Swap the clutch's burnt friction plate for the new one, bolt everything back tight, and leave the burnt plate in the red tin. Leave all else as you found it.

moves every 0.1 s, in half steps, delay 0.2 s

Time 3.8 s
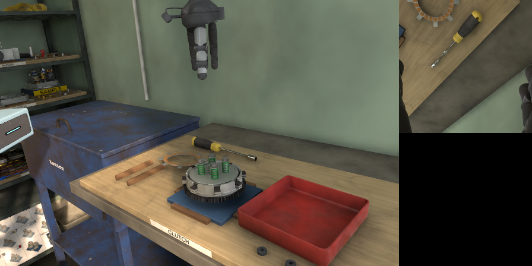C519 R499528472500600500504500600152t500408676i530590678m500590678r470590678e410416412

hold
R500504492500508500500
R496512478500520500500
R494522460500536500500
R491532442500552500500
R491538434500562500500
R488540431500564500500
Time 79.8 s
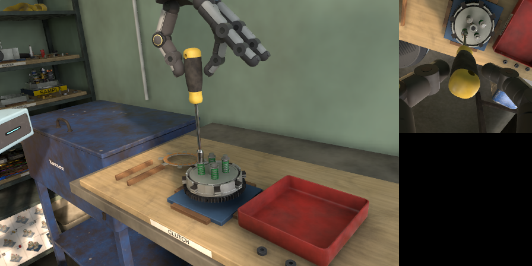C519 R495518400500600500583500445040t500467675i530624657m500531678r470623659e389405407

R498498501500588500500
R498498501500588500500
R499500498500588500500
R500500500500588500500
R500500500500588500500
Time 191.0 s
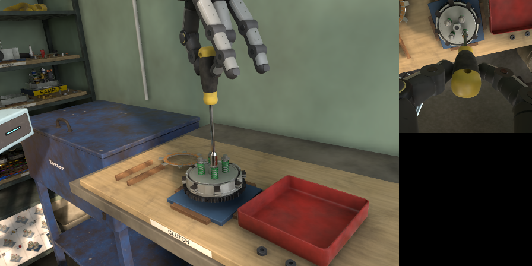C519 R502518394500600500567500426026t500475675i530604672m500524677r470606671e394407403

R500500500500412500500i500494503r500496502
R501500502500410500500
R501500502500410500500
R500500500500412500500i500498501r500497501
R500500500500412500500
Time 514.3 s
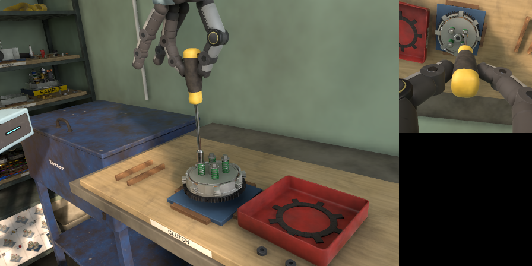C519 R495518400500600500429500570024t500475675i530615665m500522677r470615665e388406392

R500500500500590500500i500492505r500492505
R500500500500590500500i500492505r500493504
R499500498500590500500i500492505r500493504
R499500498500590500500i500492504r500494503
R500498500500592500500
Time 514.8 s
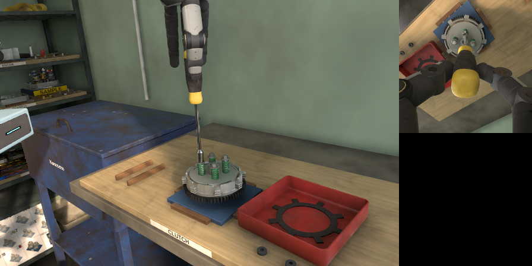C519 R495518400500600500503500600024t500475675i530603673m500522677r470604672e388405396

R500500500500592500500r500496502
R502500499500590500500i500498501r500496501
R500498500500590500500
R500500500500590500500r500497501
R499500498498590501500
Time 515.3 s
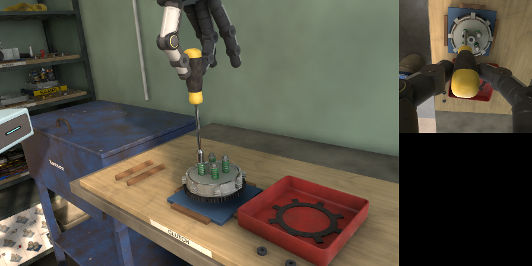C519 R495518400500600500575500566024t500475675i530596676m500522677r470596676e389405400

R499498498500590500500
R500500500500590500500
R500500500500590500500
R500498500500590500500
R499498498500590500500
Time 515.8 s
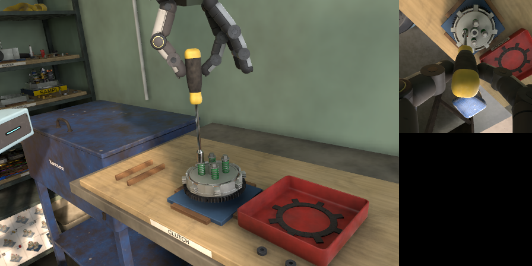C519 R495518400500600500600500491024t500475675i530595676m500522677r470594676e389405404

R498500499500592500500
R500500500500590500500
R500498500500590500500
R499498498500590500500
R498498499500590500500
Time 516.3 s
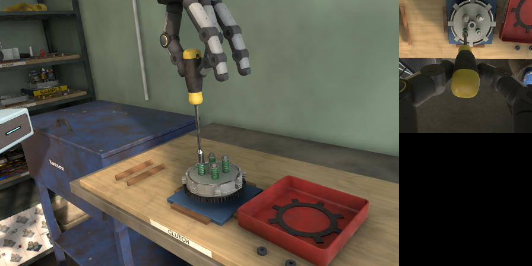C519 R495518400500600500561500421024t500475675i530595676m500522677r470594676e389405407

R498500501500590500500
R500500500500592500500
R500498500500592500500
R500498500500590500500
R498498501498590501500
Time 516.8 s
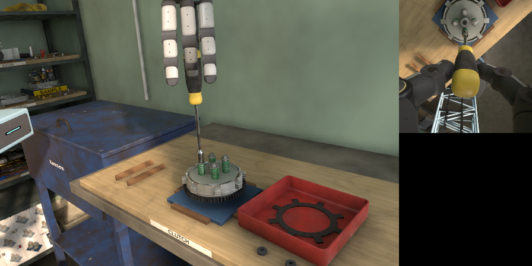C519 R495518400500600501483501401024t500475675i530595676m500522677r470594676e389405411

R498498501498590501500
R499498502500590500500
R500498500500590500500
R500498500500590500500e500500508
R500498500500586500500t500511497m500483494
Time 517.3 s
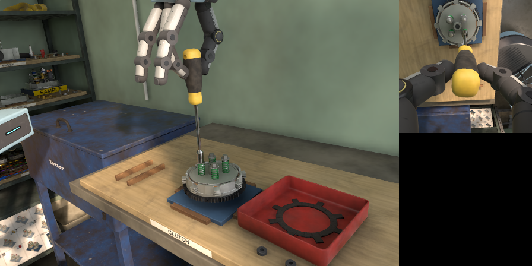C519 R495518400500600500417500445024t500475675i530595676m500522677r470594676e389405415

R498498499500558500500t500504499m500493498
R500498500500524500500t500499500m500501500
hold
Rt500499500
Rm500500499
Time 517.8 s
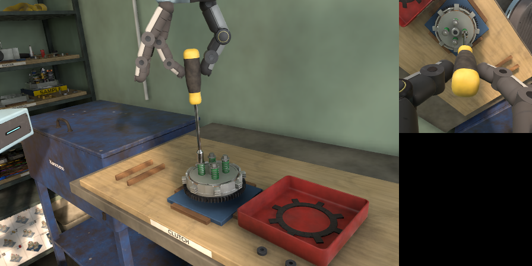C519 R495518400500600500400500492027t500474676i530595676m500524678r470594676e389405416

Rt500498500m500502500
Rt500494500i500508496m500506500r500509496
Rt500493500i500517491m500506500r500517491
Rt500496500i500519489r500517491
Rt500498500i500516489m500502500r500516489
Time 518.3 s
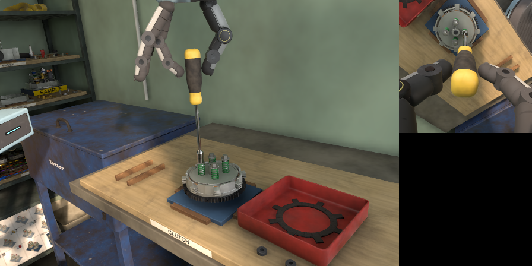C519 R495518400500600500400500492037t500469676i530602673m500529678r470602673e389405416

Ri500512490r500514490
Ri500510492r500511491
Ri500507494r500507494
Ri500504497r500504497
hold
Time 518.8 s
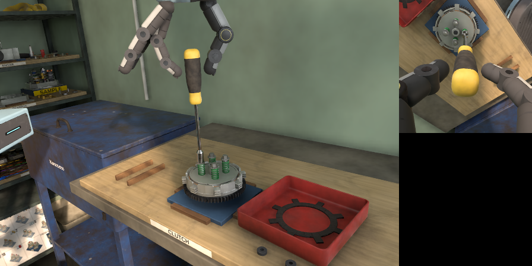C519 R495518400500600500400500492040t500467676i530623658m500531678r470623659e389405416

Ri500501499
R500500500500496500500
R500500500500468500500
R500500500500434500500
R500500500500414500500
R500500500500412500500
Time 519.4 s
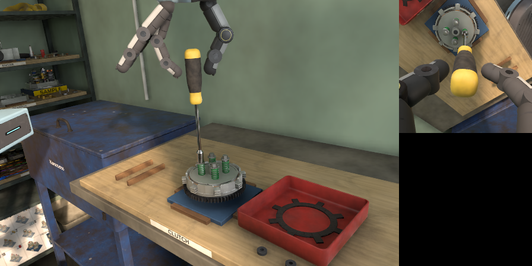C519 R495518400500600500403500477040t500467676i530624657m500531678r470625657e389405415

R500500500500412500500
R502500499500412500500
R502500499500410500500
R500500500500410500500
R500500500500412500500
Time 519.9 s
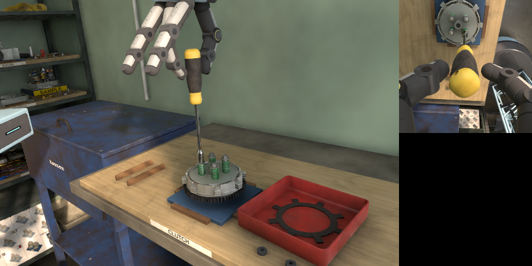C519 R495518400500600500449500414040t500467676i530624657m500531678r470625657e389405411

R500500500500412500500
R502500499500412500500
R500500500500412500500
R500498500502412499500
R500500500502412499500
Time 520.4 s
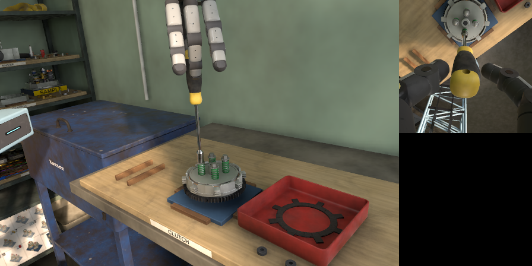C519 R495518400500600500527500404041t500467676i530624657m500531678r470625657e389405408

R500500500500410500500
R500500500500410500500
R500500500500412500500
R500500500500412500500
R501500502500412500500
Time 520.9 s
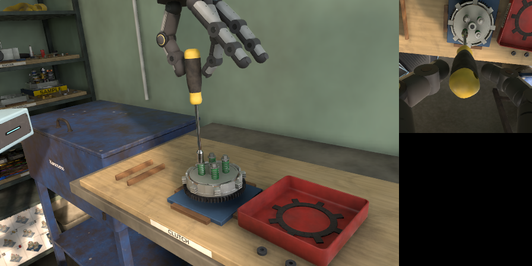C519 R495518400500600500588500453041t500467676i530624657m500531678r470625657e389405404

R500500500500412500500
R500500500500412500500
R500500500500410500500
R500500500500412500500
R500500500498412501500
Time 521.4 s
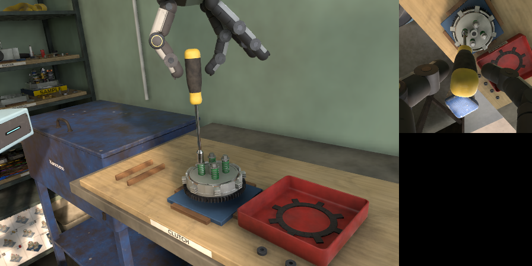C519 R496518400500600500595500531041t500467676i530624657m500531678r470625657e389405401

R498500501498412501500
R499500502500412500500
R498500501500412500500t500503500m500498500
R499500498500410500500t500505500m500494500
R500500500501420502500m500491500
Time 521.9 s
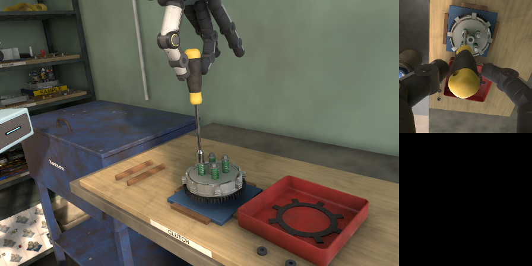C519 R495518401500600500544500590040t500467676i530624657m500531678r470625657e388405398

R500500500501452502500t500505500m500496500
R500500500500482500500t500505500m500496500
Rt500503499m500496499
Rt500507498i500495504m500487496r500496504
R500500500500510500500t500513495i500493506m500477491r500493506
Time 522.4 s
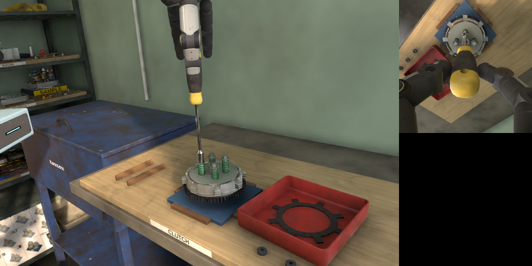C519 R495518400500600500498500600029t500473676i530624657m500525678r470625657e388405396

R500500500500542500500t500523490i500492506m500464483r500493506
R500498500500572500500t500529487i500492506m500457477r500492506
R500498500500588500500i500492506r500492506
R499498498500590500500t500529487i500492505m500457477r500492506
R499498498500588500500i500492505r500492505
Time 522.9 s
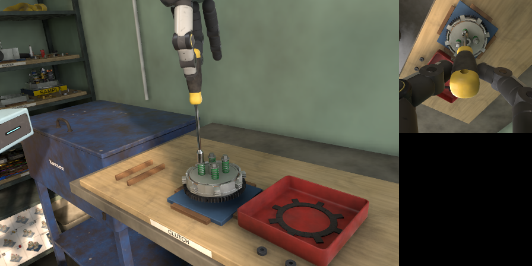C519 R495519401500600500533500594025t500474675i530615664m500522677r470616664e389405398

R499498498500588500500i500492505r500492505
R499498498500590500500i500492504r500494504
R499498498500590500500i500492504r500493504
R500498500500590500500i500493504r500495503
R500498500500588500500r500498501
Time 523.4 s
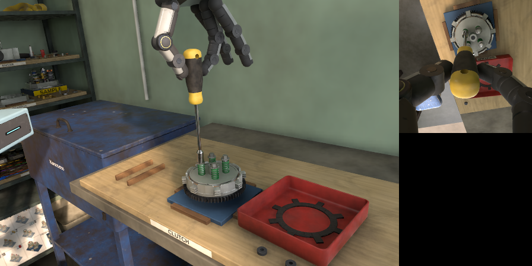C519 R495519400500600500591500541025t500474675i530603672m500522677r470605672e389405401

R500498500500588500500i500495503r500498501
R499498498500588500500
R499498498500588500500
R498498501500586500500
R498498501500586500500
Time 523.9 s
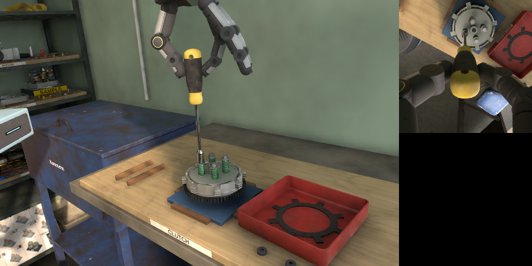C519 R495519400500600500593500463025t500474675i530595676m500522677r470600674e389405405

R499498498500588500500
R499498498500588500500
R498498501500588500500
R498498501500588500500
R500498500500588500500
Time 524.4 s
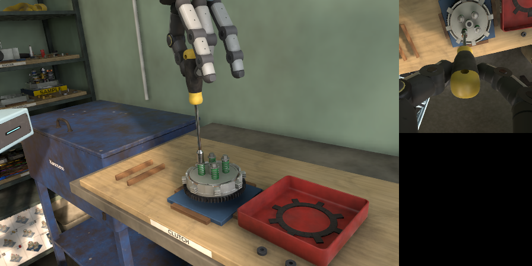C519 R495519400500600500539500408025t500474675i530595676m500522677r470600674e389405408

R500498500500588500500
R498498501500588500500
R498498501500590500500
R500498500500590500500
R499498498500576500500
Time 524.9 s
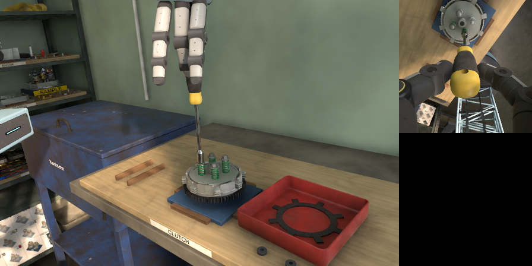C519 R495519400500600500463500407025t500474675i530595676m500522677r470600674e389405412

R499498498500544500500
hold
hold
hold
hold
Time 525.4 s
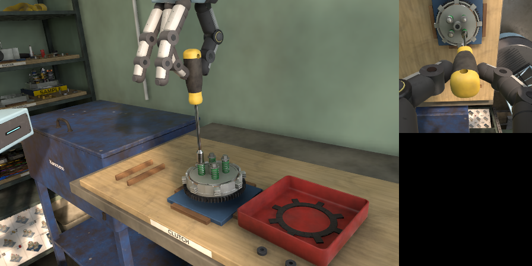C519 R495519400500600500428500430025t500474675i530595676m500522677r470600674e389405414

hold
hold
R499496498
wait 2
R500496500502488499500t500527489m500459479r500498500
R500496500500474500500t500523491m500465483
R499490498500478500500t500520493m500469486r500498501
R498484501t500518494m500471488r500496502
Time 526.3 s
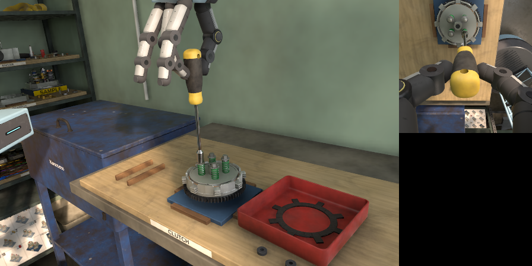C519 R495519400500600500436500423025t500474675i530595676m500522677r470598675e389405413

R498478501t500517494m500473489
R500472500500498500500t500516495m500475490r500497501
R502466501500484500500t500515495m500476491
R502464501500468500500m500477491
R504478501500446500500
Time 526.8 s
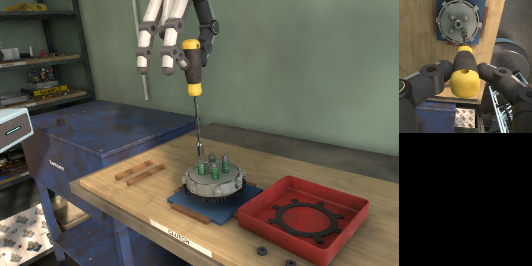C519 R495512400500600500443500418026t500473675i530595676m500523677r470594677e387404412

R506492500500428500500t500514495m500478491
R509502502500418500500
R508502500500416500500
R506500500500416500500t500514496m500478492
R506500500500418500500
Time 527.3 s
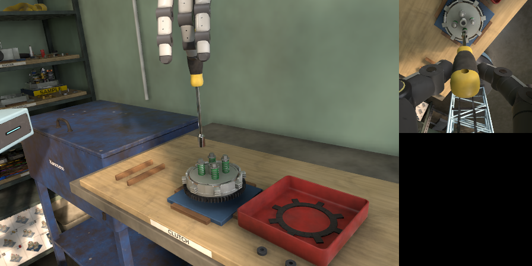C519 R497510400500600500501500400026t500473675i530595676m500523677r470594677e387404410

R506502500500418500500
R508502500500418500500
R509502502500418500500
R509500502500418500500
R508500500500418500500
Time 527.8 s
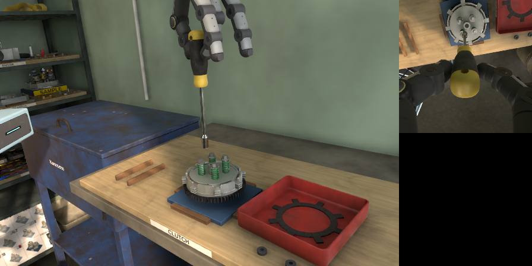C519 R499510400500600500569500428026t500473676i530595676m500523678r470594677e389405407

R506500500500416500500
R506502500500416500500
R507502502500418500500
R508502500500418500500
R508500500500418500500
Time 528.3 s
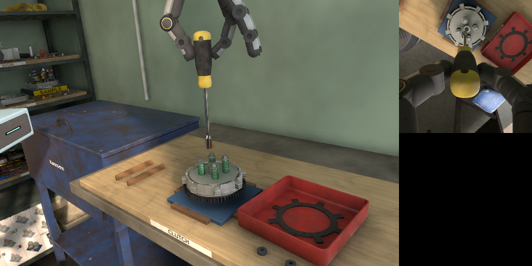C519 R501511400500600500600500494026t500473676i530595676m500523678r470594677e391406404

R506500500500416500500
R507500502500416500500
R509502502500418500500
R508502500500418500500
R508502500500418500500
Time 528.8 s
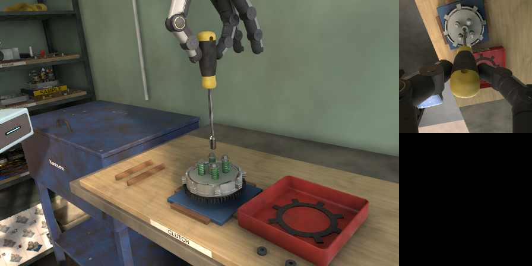C519 R503511401500600500577500564026t500473676i530595676m500523678r470594677e393407400

R506500500500416500500
R506500500498416501500e508506477
R506502500500418500500
R509502502500418500500
R509502502500418500500
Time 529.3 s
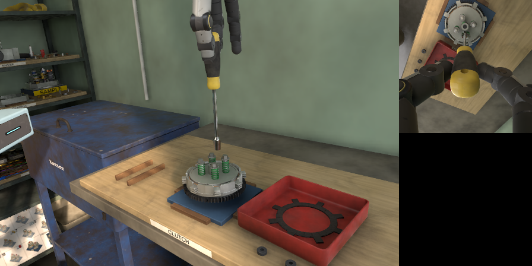C519 R505512401500600500512500599026t500473676i530595676m500523678r470594677e395408395

R509500502500418500500
R508500500500418500500
R506500500500418500500
R506502500500420500500
R504502501500436500500
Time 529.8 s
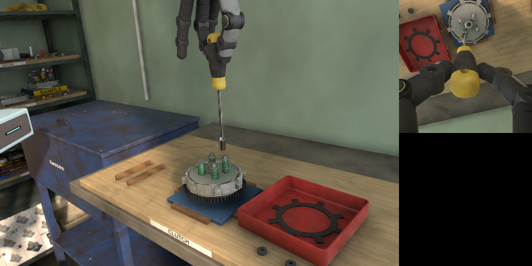C519 R507512401500600500441500581026t500473676i530595676m500523678r470594677e397410390

R504500501500454500500
R502500501500474500500
hold
hold
hold
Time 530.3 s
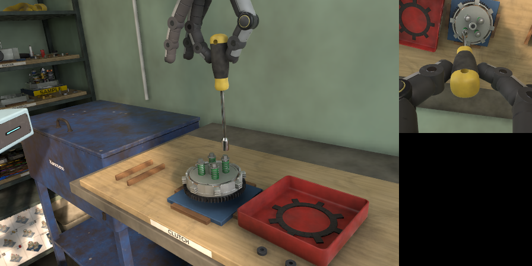C519 R508513401500600500416500554026t500473676i530595676m500523678r470594677e398411388

hold
R500498500
R500500500500498500500
R498506501500494500500
R496514501502490499500
R496514501502492499500
R498510501500494500500
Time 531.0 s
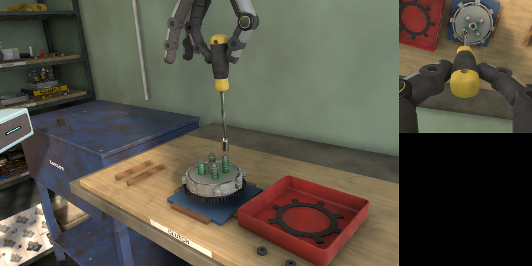C519 R508514401500600500415500552026t500473676i530595676m500523678r470594677e398411387

R500508500500492500500
R500508500500492500500
R499506498500506500500
R500506500500520500500
R500504500500518500500
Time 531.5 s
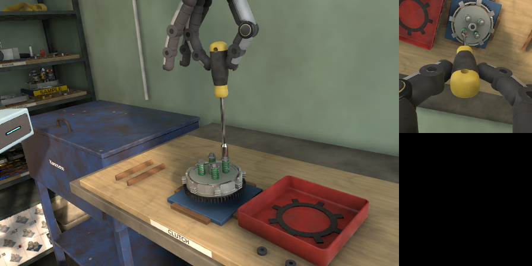C519 R507516401500600500412500547026t500473676i530595676m500523678r470594677e399411387

R500502500500506500500
R498500501500498500500
hold
hold
hold
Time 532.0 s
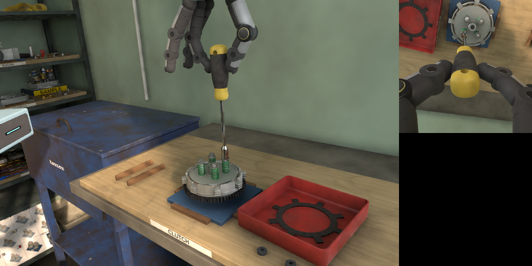C519 R507517401500600500416500554026t500473676i530595676m500523678r470594677e399411387

hold
hold
R501500502
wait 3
R500500500500538500500
R502500499500574500500
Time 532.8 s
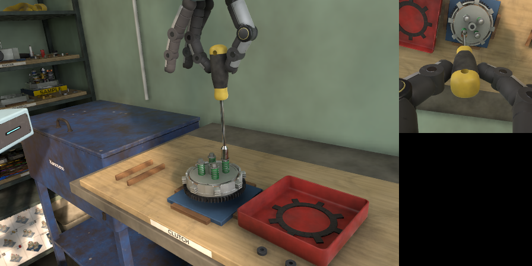C519 R507517402500600500416500554026t500473676i530595676m500523678r470594677e399411387

R502500499500592500500
R501500498500592500500
R501500498500592500500
R502500499500592500500
R502500499500592500500
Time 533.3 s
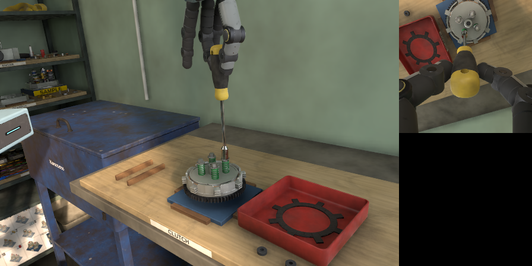C519 R508517401500600500476500597026t500473676i530595676m500523678r470594677e399410393

R501500498500592500500
R502500499500594500500
R502500499498594501500
R500500500498592501500
R499500498500592500500
